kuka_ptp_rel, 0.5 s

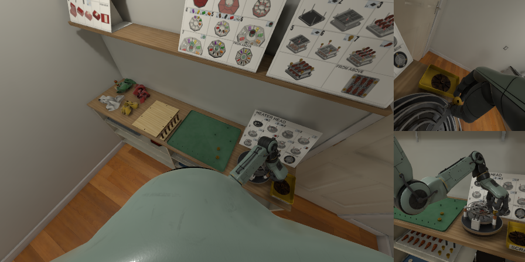R joints 53 15 93 -38 -104 78, 286 -470 1011, 0 0 -100, -78 -63 0, 20, tips 19 34 149, 31 73 150, 8 73 151, -14 51 67. Torso joints 839. Base. Camera 101 -7 1807, 56 -5 -83, -10 -100 0

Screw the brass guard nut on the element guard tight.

PTP_REL {A1 5.12, A2 -8.81, A3 11.58, A4 11.93, A5 18.78, A6 -33.81}
GRIP(33.1)
SET_thumb({thumb_x 0.0, thumb_y -4.5, thumb_z 0.2})
SET_index({index_x 0.3, index_y 8.9, index_z -0.6})
SET_middle({middle_x 0.0, middle_y 9.6, middle_z -0.8})
SET_ring({ring_x 0.0, ring_y -1.5, ring_z 5.6})
